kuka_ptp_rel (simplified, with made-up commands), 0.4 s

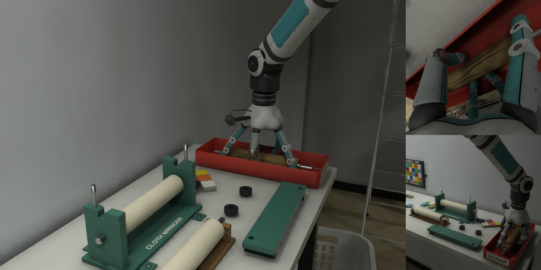R joints 36 69 64 0 47 55, 602 -389 28, 0 0 -100, -3 -100 0, 51, tips 0 -34 147, 96 -31 142, 19 27 147, -19 27 146, -94 -31 143. Torso joints 793. Camera 327 531 409, 41 -85 -32, -90 -44 0

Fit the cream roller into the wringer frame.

PTP_REL {A1 0.01, A2 -5.93, A3 3.55, A4 0.00, A5 2.36, A6 -1.50}
GRIP(57.5)
SET_thumb({thumb_x 0.0, thumb_y 2.0, thumb_z 0.2})
SET_index({index_x 9.1, index_y -2.5, index_z -7.5})
SET_middle({middle_x -0.4, middle_y -1.2, middle_z -0.1})
SET_ring({ring_x 0.8, ring_y -1.3, ring_z 0.0})
SET_little({little_x -9.5, little_y -2.5, little_z -8.0})
